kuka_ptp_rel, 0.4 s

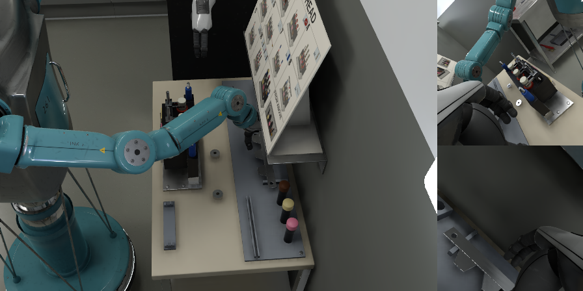R joints 67 -5 -55 43 19 -62 44, 664 -16 61, -1 0 -100, 100 1 -1, 54, tips 15 12 124, 24 81 125, 6 81 125. L joints 102 51 -97 84 126 -69 -65, 510 227 218, 0 0 -100, 1 100 0, 42, tips 15 -18 124, 24 -75 126, 7 -75 126. Torso joints 311. Base. Camera 447 -846 1075, 7 64 -77, 100 -9 2

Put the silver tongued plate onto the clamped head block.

R: PTP_REL {A1 0.30, A2 -0.80, A3 -0.80, A4 -2.12, A5 0.08, A6 1.36, A7 0.69}
R: GRIP(53.7)
L: PTP_REL {A1 -0.01, A2 0.01, A3 0.02, A4 -0.07, A5 0.04, A6 -0.05, A7 -0.07}
L: GRIP(42.1)
